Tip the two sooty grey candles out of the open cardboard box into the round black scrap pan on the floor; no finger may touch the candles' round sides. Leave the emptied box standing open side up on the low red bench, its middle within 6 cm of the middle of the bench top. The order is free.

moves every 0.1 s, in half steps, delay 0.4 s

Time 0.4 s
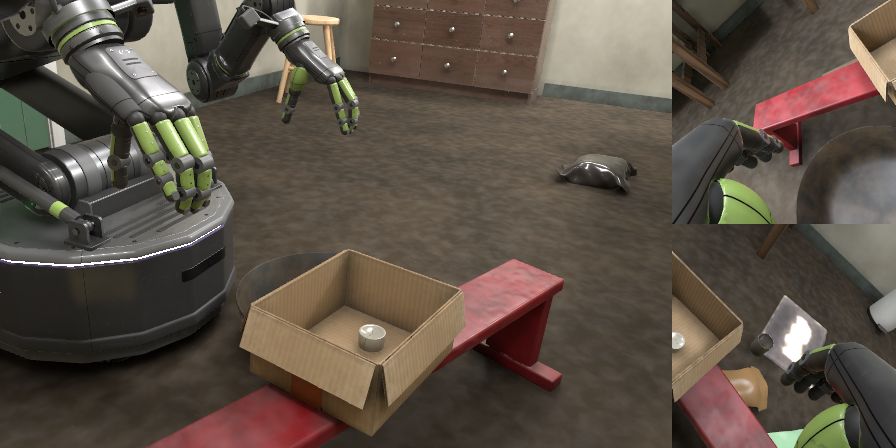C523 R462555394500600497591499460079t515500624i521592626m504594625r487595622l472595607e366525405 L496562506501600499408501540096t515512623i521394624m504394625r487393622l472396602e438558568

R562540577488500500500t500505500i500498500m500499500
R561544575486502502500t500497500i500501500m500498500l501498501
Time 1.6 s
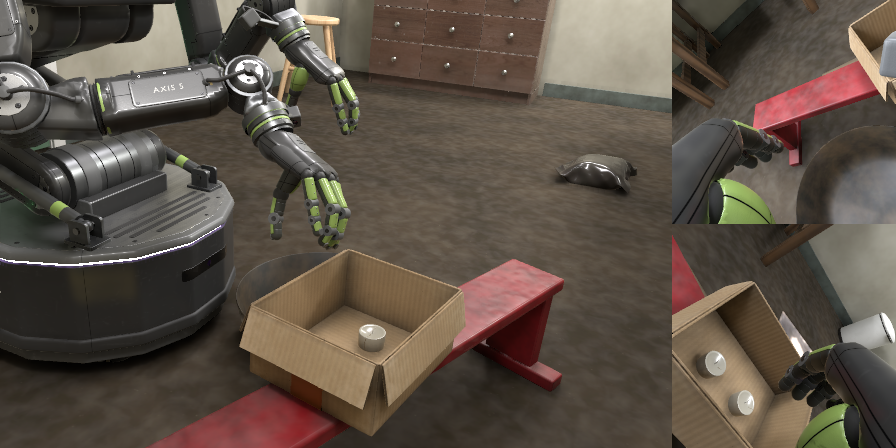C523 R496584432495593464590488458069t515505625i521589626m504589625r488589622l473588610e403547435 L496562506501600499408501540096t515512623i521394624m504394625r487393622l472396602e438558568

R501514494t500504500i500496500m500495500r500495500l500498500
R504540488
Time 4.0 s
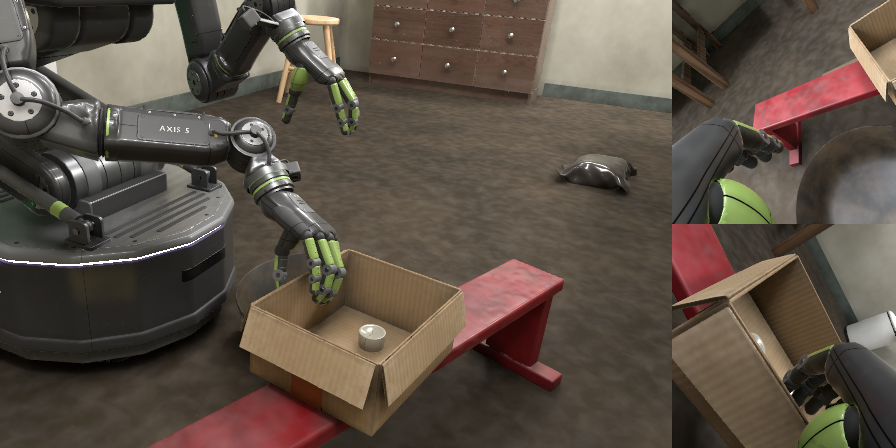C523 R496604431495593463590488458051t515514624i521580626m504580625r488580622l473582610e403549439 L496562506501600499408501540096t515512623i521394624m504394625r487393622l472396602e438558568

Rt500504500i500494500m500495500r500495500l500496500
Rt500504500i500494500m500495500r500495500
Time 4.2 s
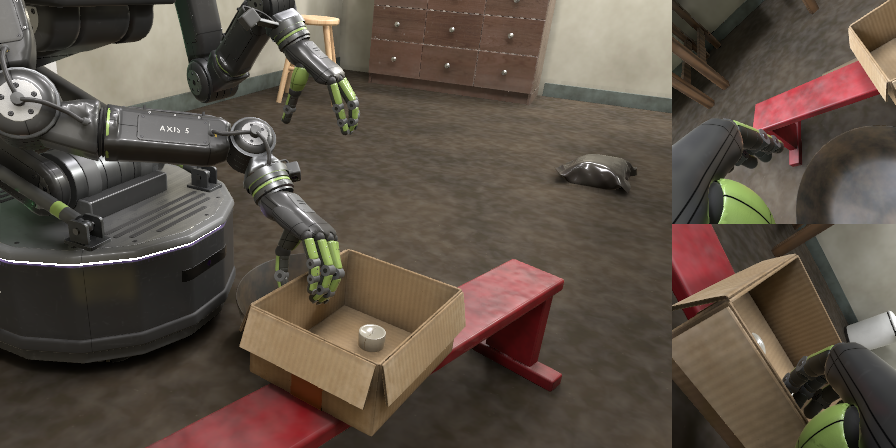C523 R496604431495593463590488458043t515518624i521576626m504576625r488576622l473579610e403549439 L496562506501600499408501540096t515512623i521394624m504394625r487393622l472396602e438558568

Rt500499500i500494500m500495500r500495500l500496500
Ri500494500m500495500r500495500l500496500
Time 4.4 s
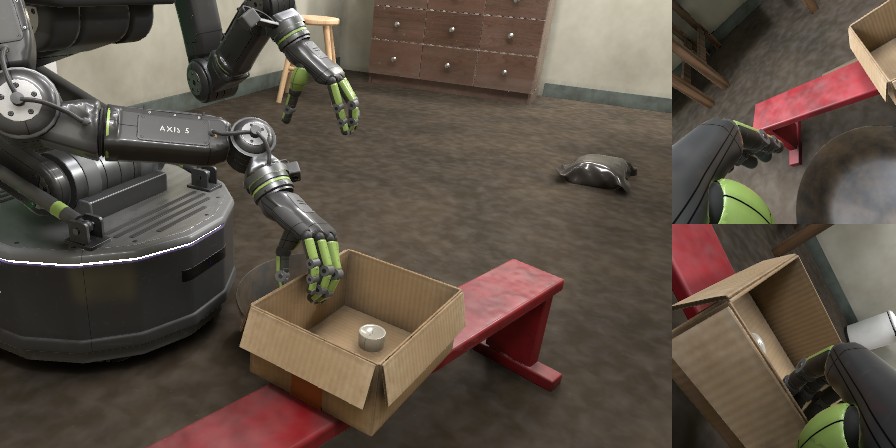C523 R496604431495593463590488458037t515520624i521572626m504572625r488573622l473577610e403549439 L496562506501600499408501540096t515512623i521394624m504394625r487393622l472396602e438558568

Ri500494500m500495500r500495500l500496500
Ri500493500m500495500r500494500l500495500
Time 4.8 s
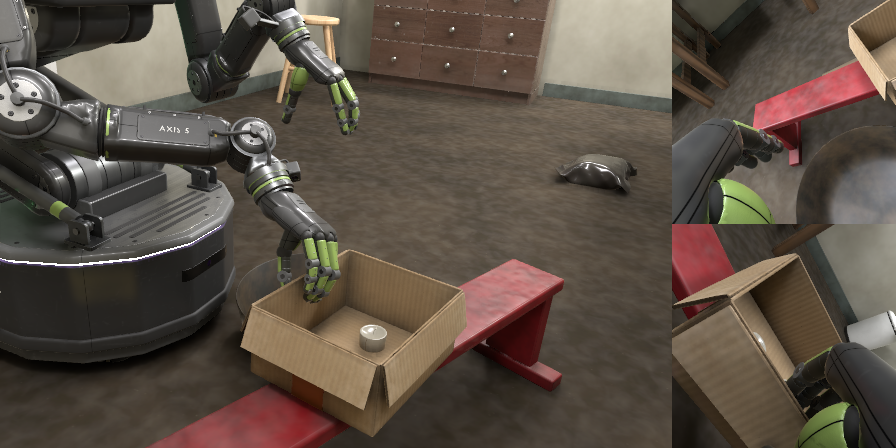C523 R496604431495593463590488458028t515523624i521565626m504566625r488567622l473573610e403549439 L496562506501600499408501540096t515512623i521394624m504394625r487393622l472396602e438558568

Ri500498500m500495500r500494500l500494500
Rm500495500r500494500l500494500
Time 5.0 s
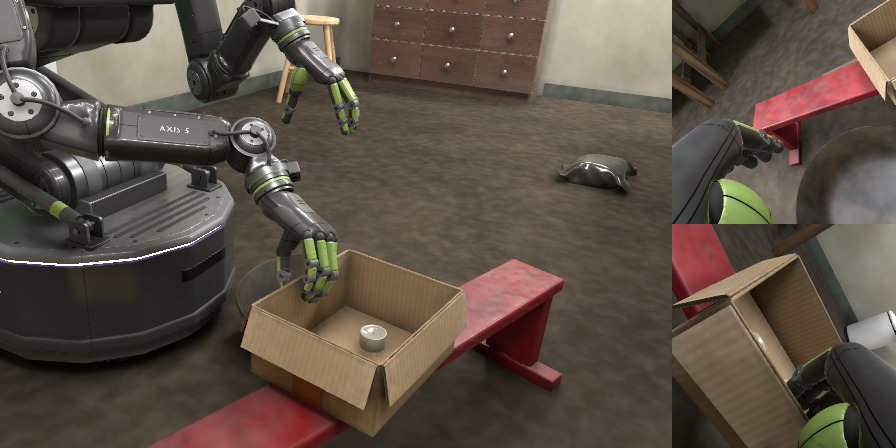C523 R496604431495593463590488458027t515521624i521561626m504563625r488564622l473570610e403549439 L496562506501600499408501540096t515512623i521394624m504394625r487393622l472396602e438558568

Rm500495500r500494500l500494500
Rm500495500l500494500
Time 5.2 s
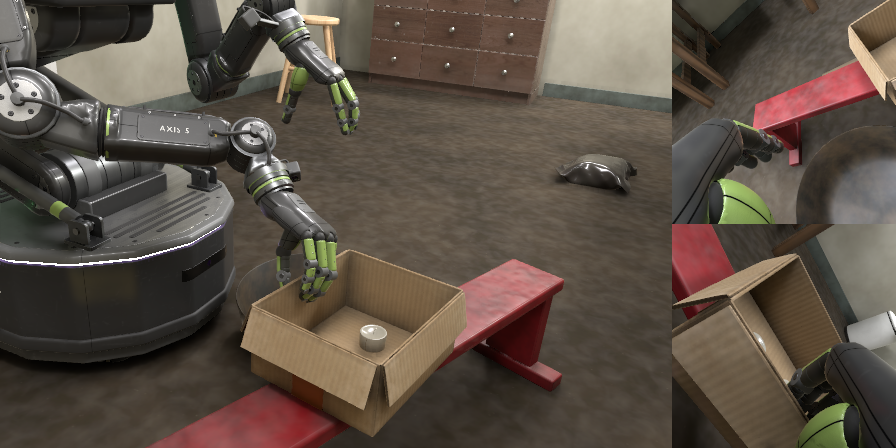C523 R496604431495593463590488458023t515520624i521557626m504560625r488560622l472567610e403549439 L496562506501600499408501540096t515512623i521394624m504394625r487393622l472396602e438558568

Rt501512498i500493498m500498499l500493500
Rt502526494i499486495m500496497r500497499l500493500
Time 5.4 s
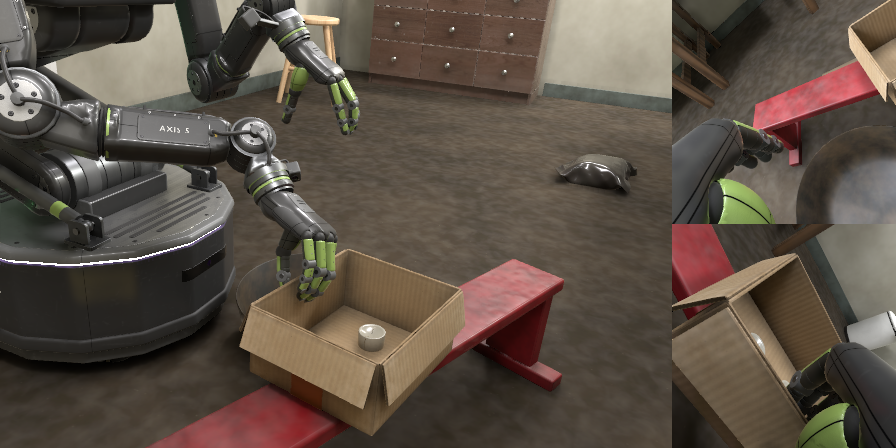C523 R496604431495593463590488458021t515520624i521555626m504557625r488557622l472563610e403549439 L496562506501600499408501540096t515512623i521394624m504394625r487393622l472396602e438558568

Rt503537487i498481491m500493495
Rt504537486i498480490m501491494r501493497
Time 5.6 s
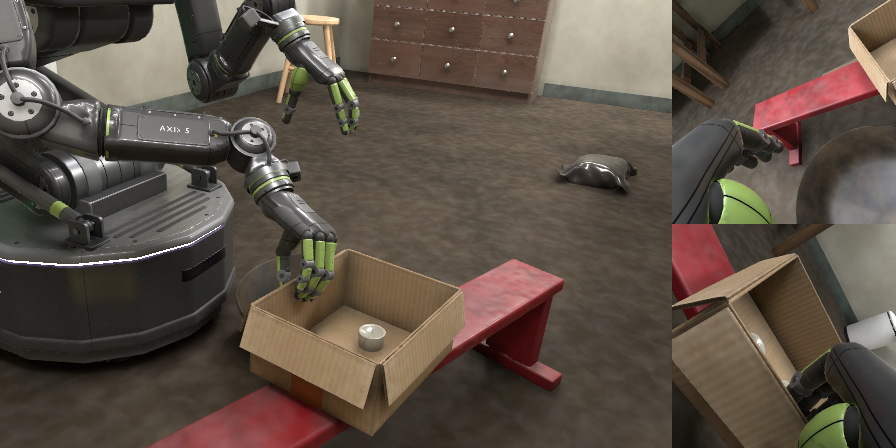C523 R496604431495593463590488458020t515520624i521555626m504554625r488553622l472560610e403549439 L496562506501600499408501540096t515512623i521394624m504394625r487393622l472396602e438558568

Rt504538486i497477490m501488495l501497499
Rm501489495
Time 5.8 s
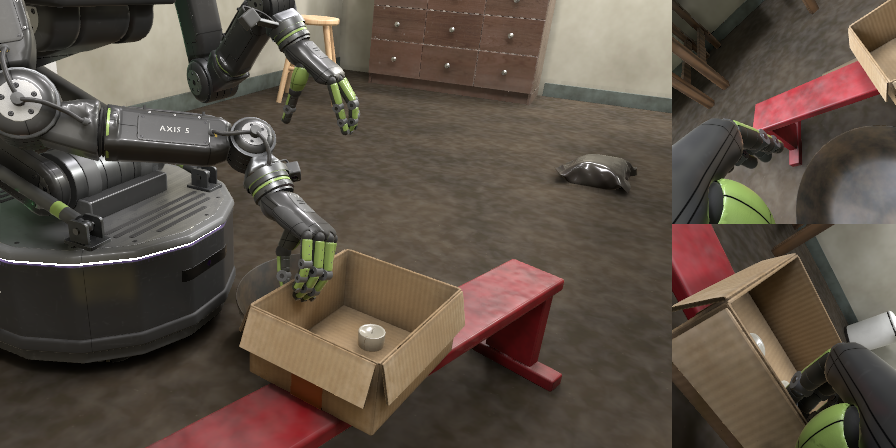C523 R496604431495593463590488458018t515521624i521554626m504553626r488551622l472556610e403549439 L496562506501600499408501540096t515512623i521394624m504394625r487393622l472396602e438558568

R500496500i497477489
R500486500t502537485i498476488
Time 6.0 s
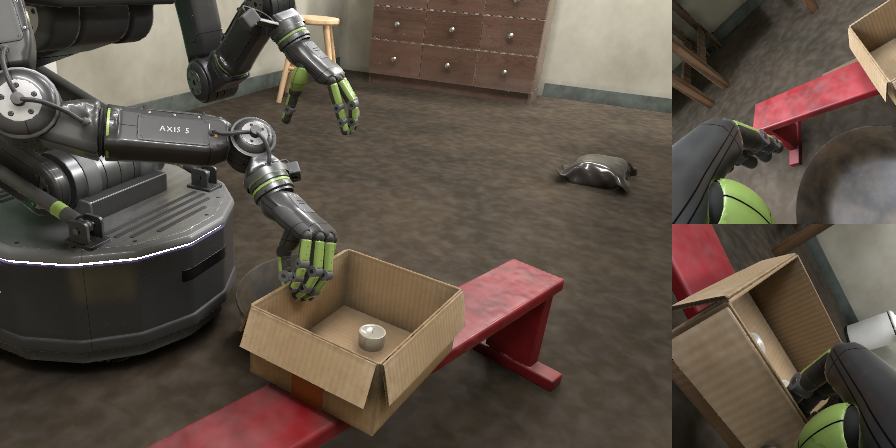C523 R496604431495593463590488458014t515524624i522554626m504553625r487551622l472552610e403549439 L496562506501600499408501540096t515512623i521394624m504394625r487393622l472396602e438558568

R500474500
R502456500
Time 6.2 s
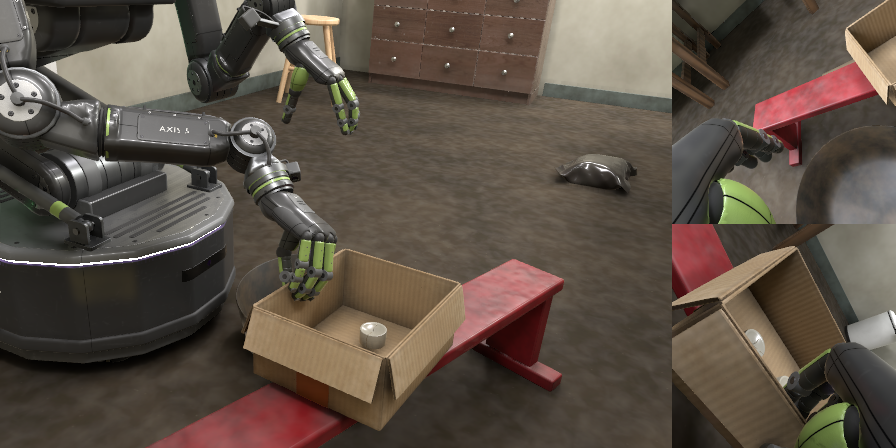C523 R496604431495593463590488458013t516525624i522553626m505552624r487550622l472551610e403549439 L496562506501600499408501540096t515512623i521394624m504394625r487393622l472396602e438558568

R502446500
R500446500
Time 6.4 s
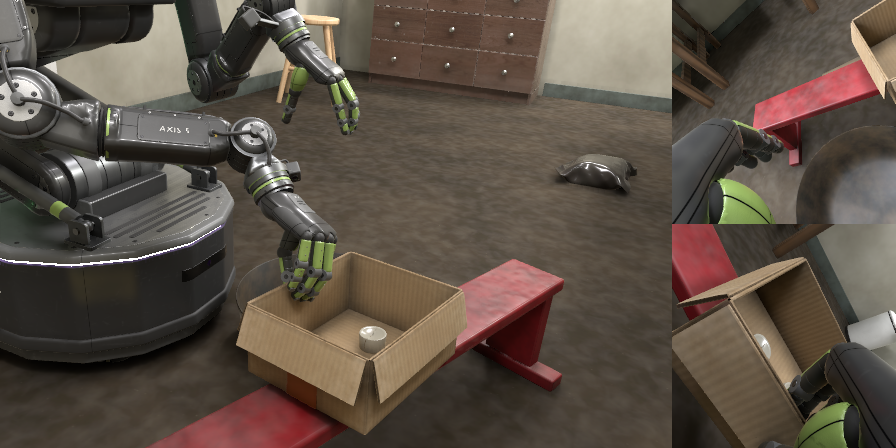C523 R496604431495593464590488458013t517525624i520554626m504552625r487549622l473549609e403549439 L496562506501600499408501540096t515512623i521394624m504394625r487393622l472396602e438558568

R500458500
R500476500
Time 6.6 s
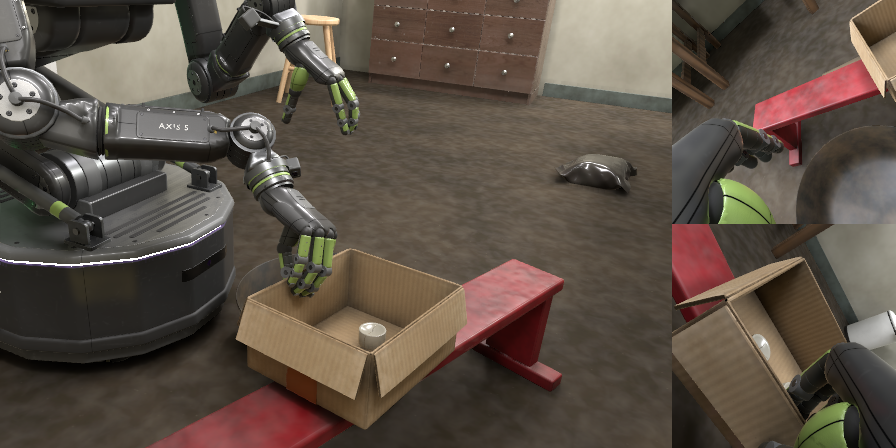C523 R496602431495593464590488458013t517525624i521554626m504552625r487549622l473549609e403549439 L496562506501600499408501540096t515512623i521394624m504394625r487393622l472396602e438558568

R500492500
hold
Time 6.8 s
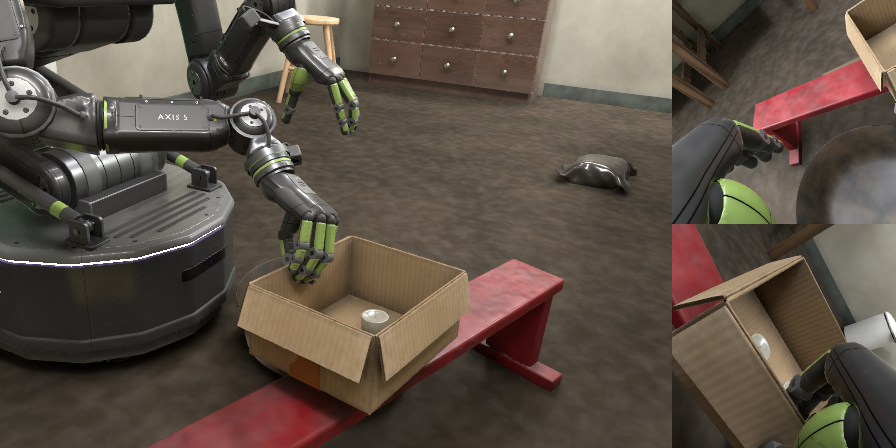C523 R496596431495593464590488458013t517525624i522554626m504552625r487549622l473549609e403548437 L496562506501600499408501540096t515512623i521394624m504394625r487393622l472396602e438558568

hold
R500478518506506501500t500538485i497476488m501491495l501499500
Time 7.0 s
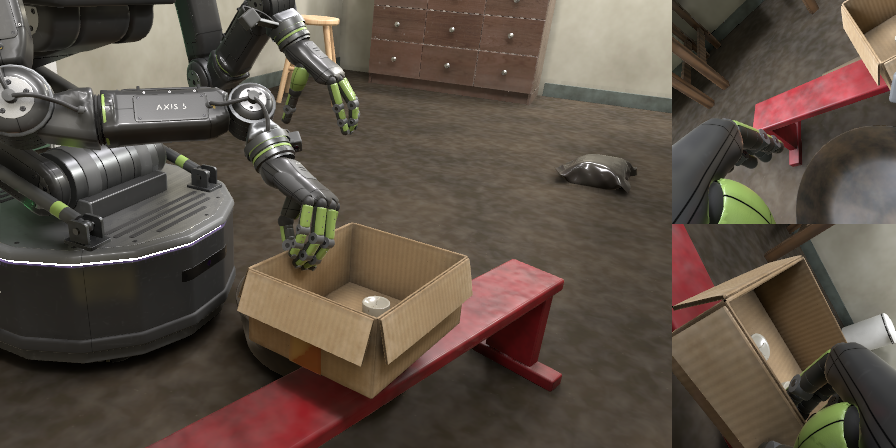C523 R496591431495593464590488458013t517525624i522554626m504552625r487549622l473549609e403548436 L496562506501600499408501540096t515512623i521394624m504394625r487393622l472396602e438558568

R501458536512512504500
R502448549519516507500e534494521
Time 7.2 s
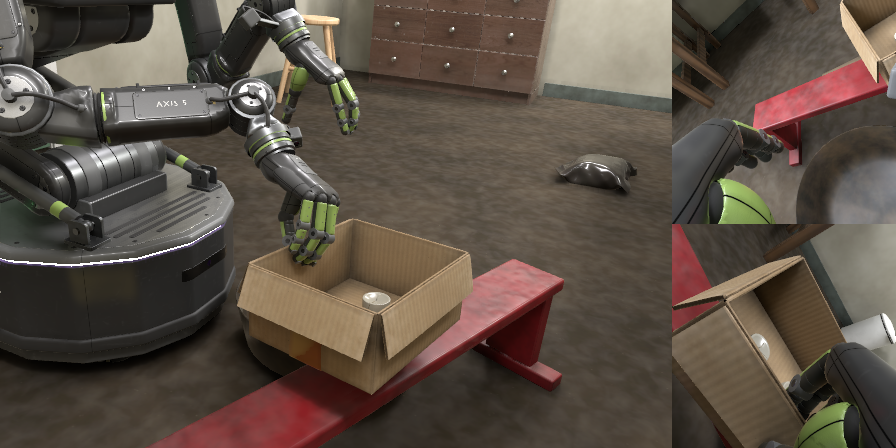C523 R496591431495593464590488458013t517525624i522554626m504552625r487549622l473549609e403548436 L496562506501600499408501540096t515512623i521394624m504394625r487393622l472396602e438558568

R501448555525518507500
R501452555529518508500
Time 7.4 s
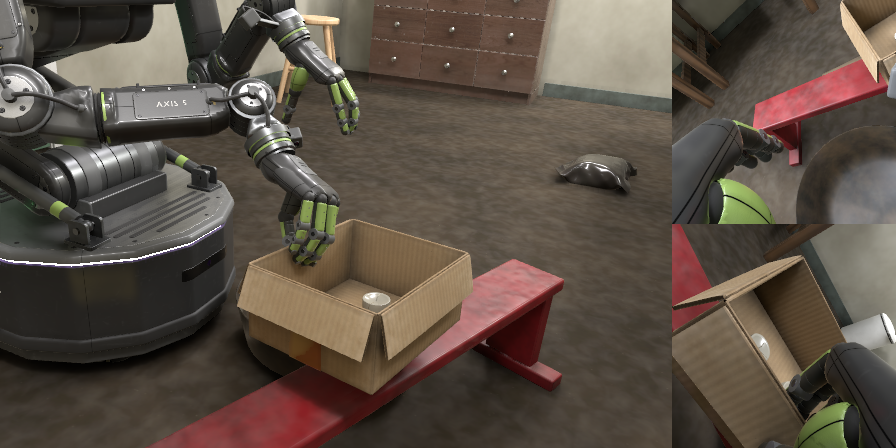C523 R496589433494594466589490456013t517525625i522554626m504552625r487549622l473549609e403548437 L496562506501600499408501540096t515512623i521394624m504394625r487393622l472396602e438558568

R499460550529518508500
R500470546529518506500
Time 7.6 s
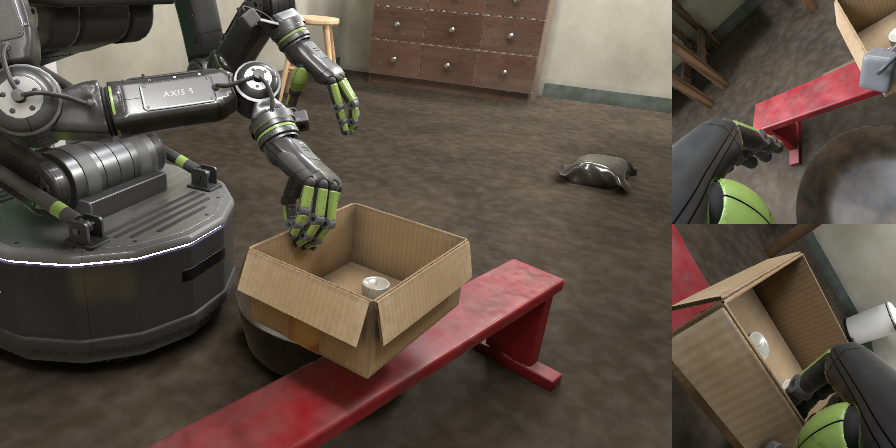C523 R496585437491595470587493452013t516525625i522553626m505552625r487549622l473549609e405548438 L496562506501600499408501540096t515512623i521394624m504394625r487393622l472396602e438558568

R500476544531518506500e524494517
R499482540532518504500e520490503
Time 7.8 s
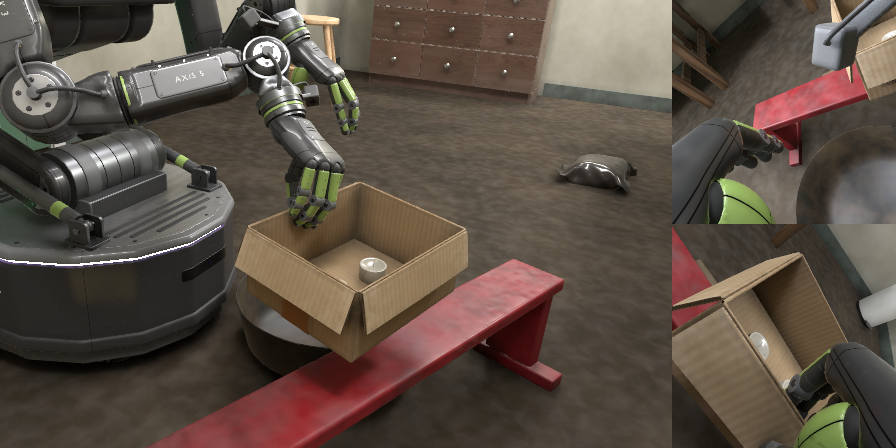C523 R496580443487597481584501446013t516525625i522553626m505552625r487549622l473549609e409547441 L496562506501600499408501540096t515512623i521394624m504394625r487393622l472396602e438557568

R499486536530518502500e512490498
R497492536532516502500e506494497
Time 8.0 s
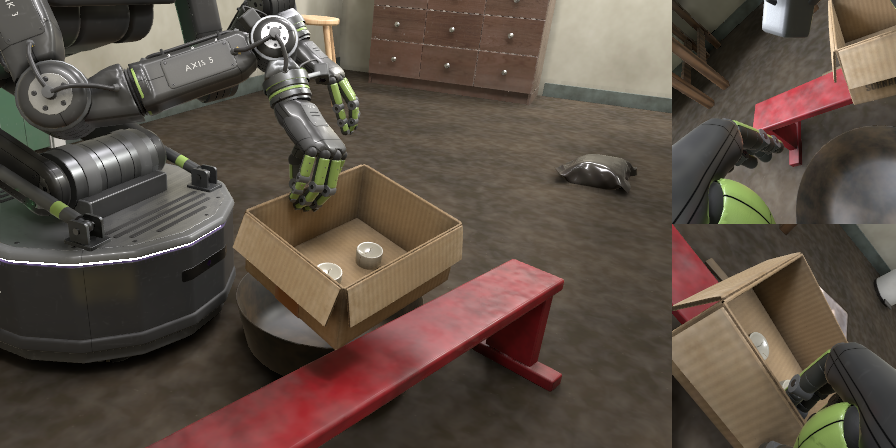C523 R496576449483598494580510441013t516525625i522553626m505552625r487549622l473549609e412546444 L496562506501600499408501540096t515512623i521394624m504394625r487393622l472396602e438557568

R498496534532516500500e503498494
R498500532532516500500e497500494
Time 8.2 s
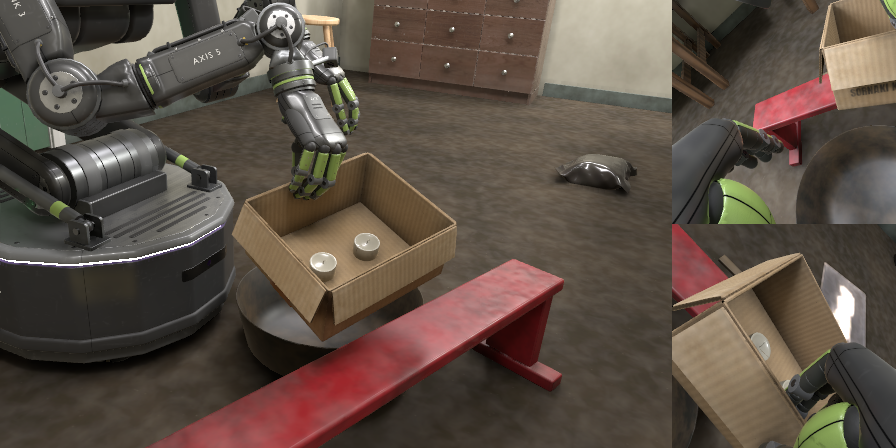C523 R496574454481598507575519437013t516525625i522553626m505552625r487549622l473549609e415546447 L496562506500600499408501540096t515512623i521394624m504394625r487393622l472396602e438558568

R498500530533516498500e493502493
R498506528533516498500e485506492
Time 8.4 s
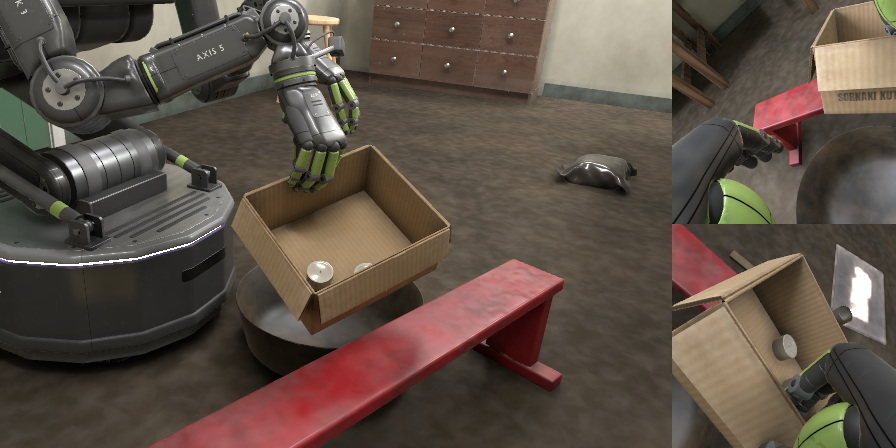C523 R496573459481596520571527435013t516525625i522553626m505552625r487549622l473549609e417545447 L496562506501600499408501540096t515512623i521394624m504394625r487393622l472396602e438557568

R496508528531516496500i497475488m499491496l501498499e481508491 L500498500
R497510526531514496500e475510489
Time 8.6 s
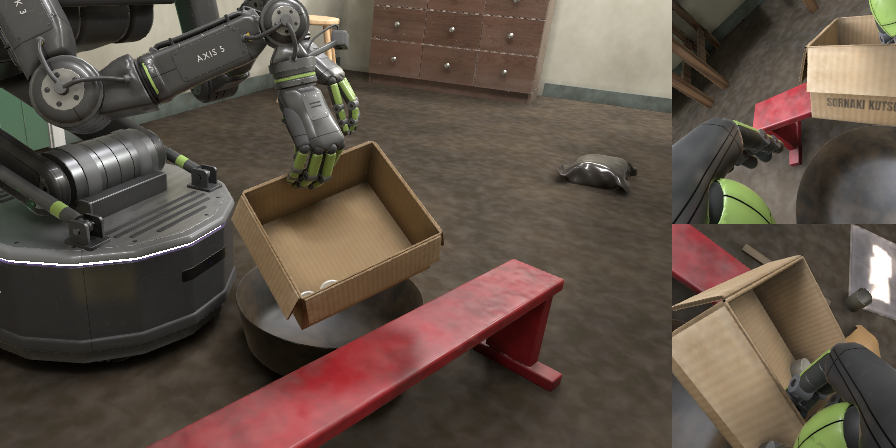C523 R495573463483593533567536435013t516525625i522553626m505552625r487549622l473549609e417545446 L496562506500600499408501540096t515512623i521394624m504394625r487393622l472396602e438558568

R497514526533514494500e471510488
R497516524533516492500e467512490
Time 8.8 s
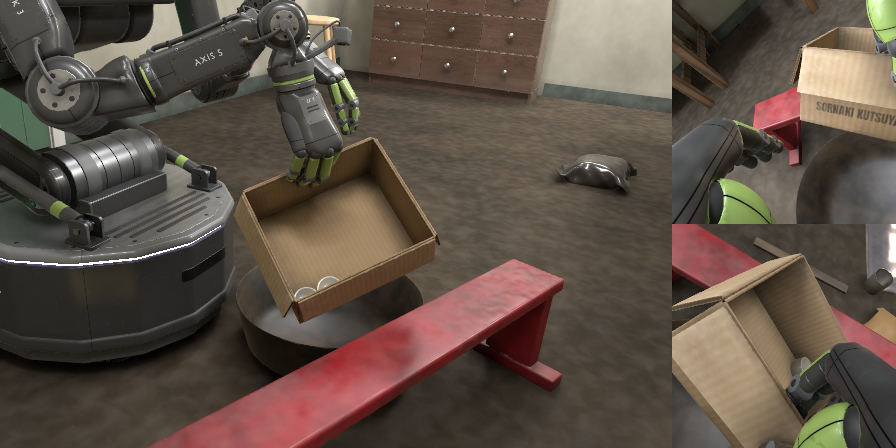C523 R495573467485588546563544436013t516525625i522553626m505552625r487549622l473549609e416545445 L496562506501600499408501540096t515512623i521394624m504394625r487393622l472396602e438557568

R495518524531516492500e465512491
R495518522531514492500e463512491
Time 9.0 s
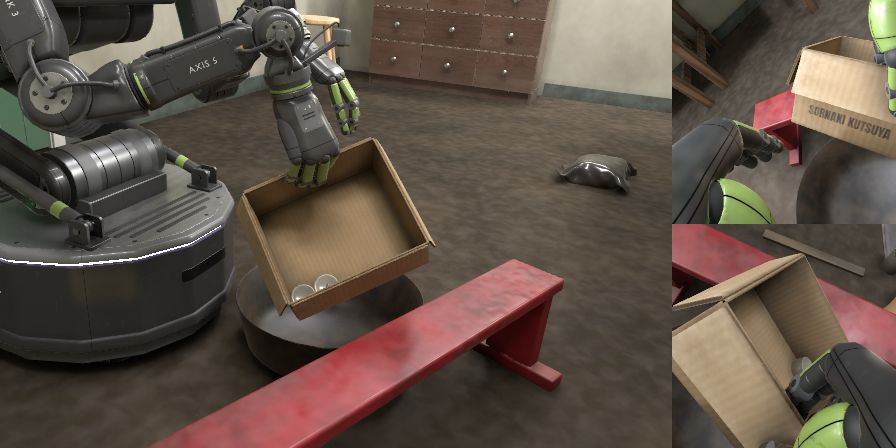C523 R495574471490582557560551438013t516525625i521554626m504551625r487549622l473548609e414546444 L496562506501600499408501540096t515512623i521394624m504394625r487393622l472396602e438558568

R495520522532514490500e461516503
R495522520532514490500t499537485i498474487l499501500
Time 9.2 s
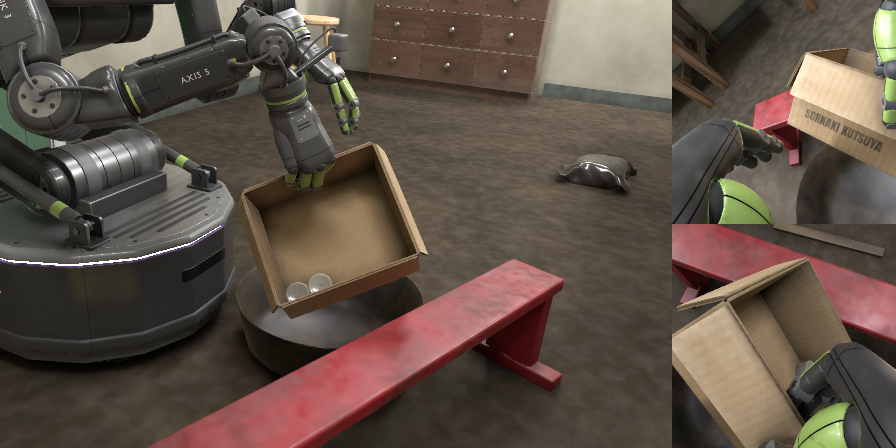C523 R495576474495574567558557442012t516525625i521554626m503551625r488549621l474548608e411547443 L496562506501600499408501540096t515512623i521394624m504394625r487393622l472396602e438558568

R495522520532514490500
R497522520532516488500e460518515
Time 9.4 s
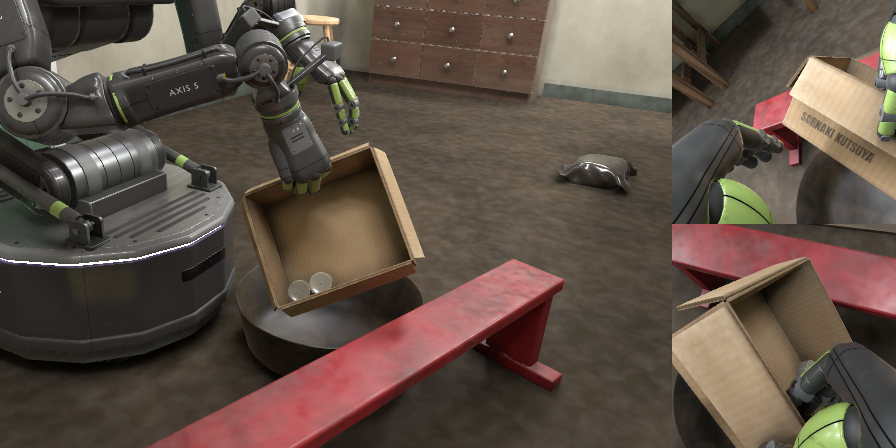C523 R495577477501565576556562446012t516525625i521554627m503551625r488548621l474547608e407548442 L496562506501600499408501540096t515512623i521394624m504394625r487393622l472396602e438557568

R496522518530516488500e459512505
R496524516530514486500e462512511
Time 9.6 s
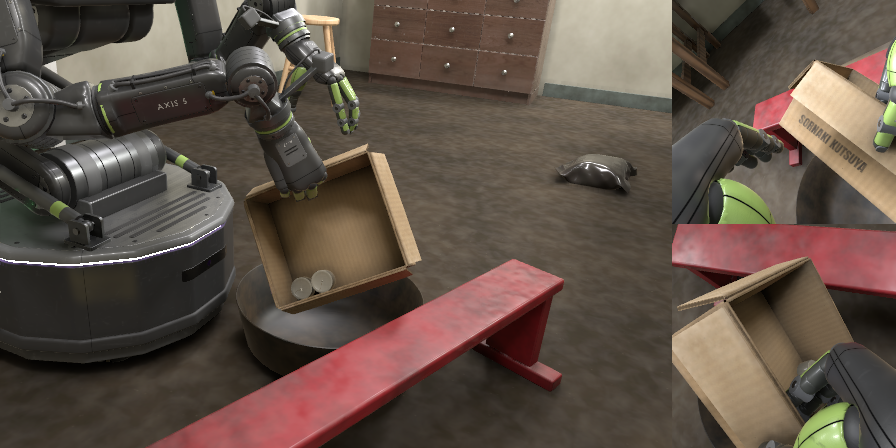C523 R495580479507555583556567451012t516525624i521554627m503551625r488548621l474547608e403550442 L496562506501600499408501540096t515512623i521394624m504394625r487393622l472396602e438557568

R496524518530514486500e465514522
R496524518530514486500e467512518
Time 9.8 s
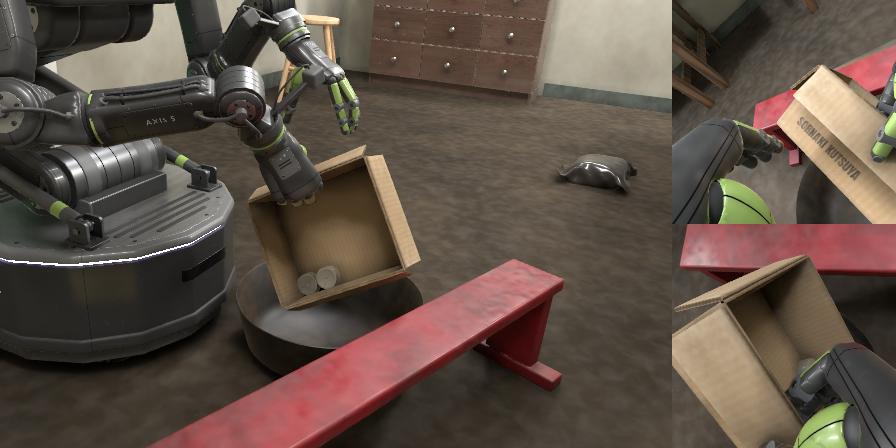C523 R495582482514544589556570456012t516525624i521554626m503551625r488548621l473548608e398552445 L496562506501600499408501540096t515512623i521394624m504394625r487393622l472396602e438557568

R496522516528514484500t499537485m501493496r501497499e472506510
R496524514529514482500e477504509
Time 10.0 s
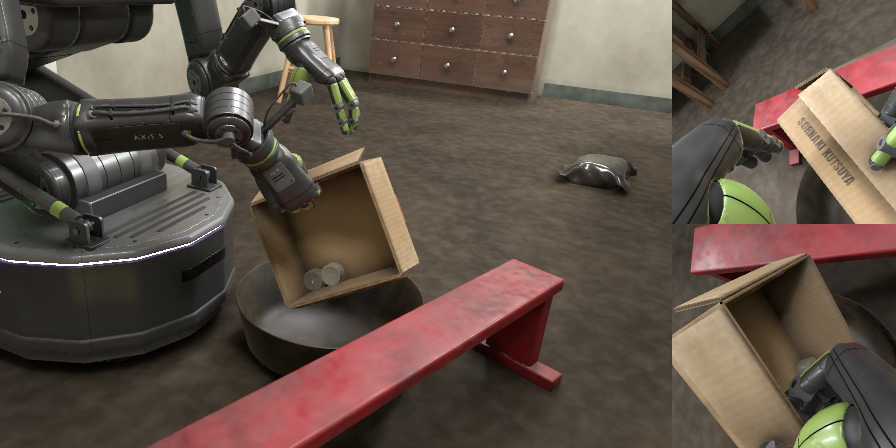C523 R494584484521533592557572461012t516525624i521554626m503551625r488548621l473548608e394554445 L496562506501600499408501540096t515512623i521394624m504394625r487393622l472396602e438558568

R496522512529514482500e484506516
R497522510528514484500e489510535
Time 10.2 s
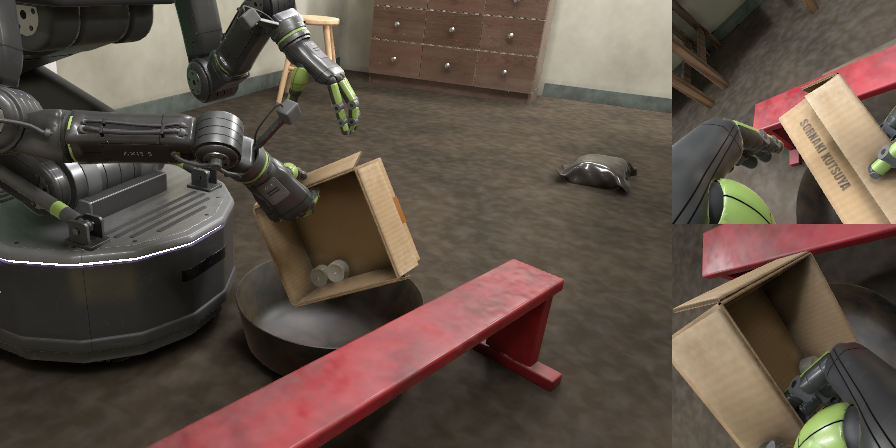C523 R494586486527521594559574467012t516525624i521554626m503551625r488548621l473548608e390555448 L496562506501600499408501540096t515512623i521394624m504394625r487393622l472396602e438558568

R499520510529514482500e495512554
R499520510527514479500
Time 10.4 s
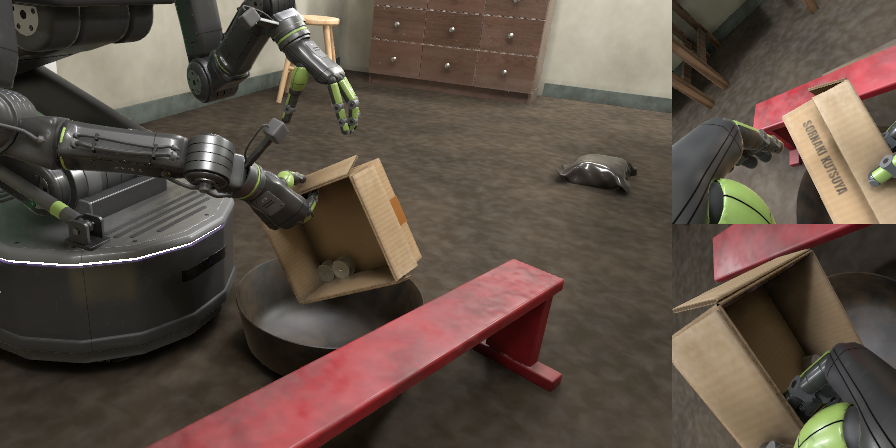C523 R494588488533508594562573472012t516525624i521553626m503551625r488548621l473548608e387556449 L496562506501600499408501540096t515512623i521394624m504394625r487393622l472396602e438558568

R499518510527514479500
R499516510527514479500
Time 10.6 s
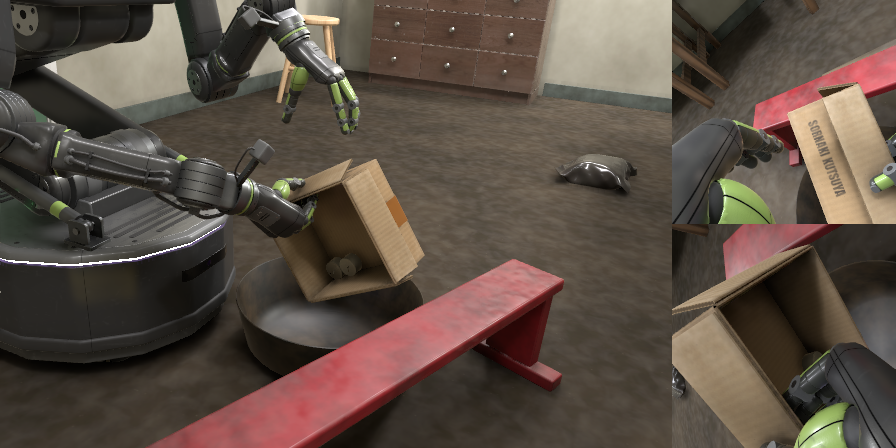C523 R494590489538496592566572476012t515525624i521553626m503551625r488548621l473548608e385557451 L496562506501600499408501540096t515512623i521394624m504394625r487393622l472396602e438558568

R499514508525514479500e534496545
R499510506521512481500e537494523
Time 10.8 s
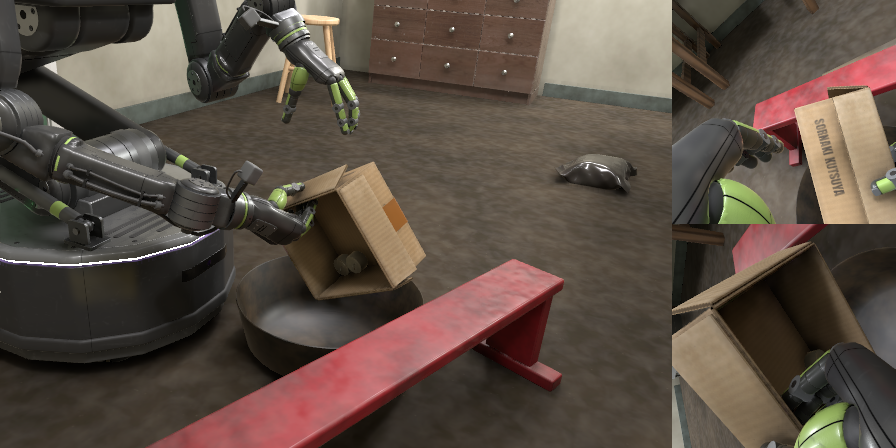C523 R494592490542483589570569480012t515525624i521553626m503551625r488548621l473548608e385558456 L496562506501600499408501540096t515512623i521394624m504394625r487393622l472396602e438558568

R501506504516510484500e535492509
R500504502509506491500
